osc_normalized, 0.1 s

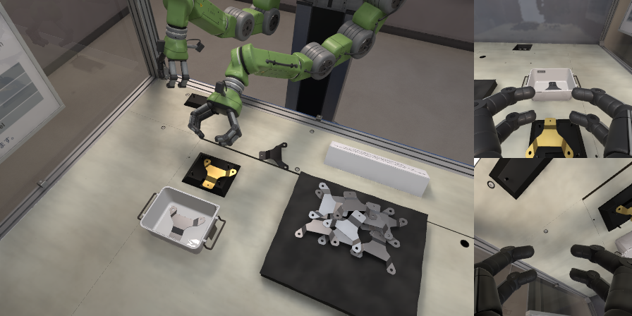R 616 -311 168, 36 -9 -93, 57 81 14, 46, tips 18 -31 130, 18 30 130, -18 30 130, -18 -30 130. L 778 -84 178, 92 -1 -39, -1 -100 0, 46, tips 18 31 131, 18 -31 130, -18 -31 130, -18 31 130. Camera 1228 249 824, -53 -29 -80, -44 89 -3

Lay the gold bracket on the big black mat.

[-0.001, 0.004, -0.056, 0.000, 0.000, 0.000, 0.27, 0.000, 0.000, 0.000, 0.000, 0.000, 0.000, 0.000, 0.000, 0.000, 0.000, 0.000, 0.000, -0.001, 0.003, -0.056, 0.000, 0.000, 0.000, 0.27, 0.000, 0.000, 0.000, 0.000, 0.000, 0.000, 0.000, 0.000, 0.000, 0.000, 0.000, 0.000]
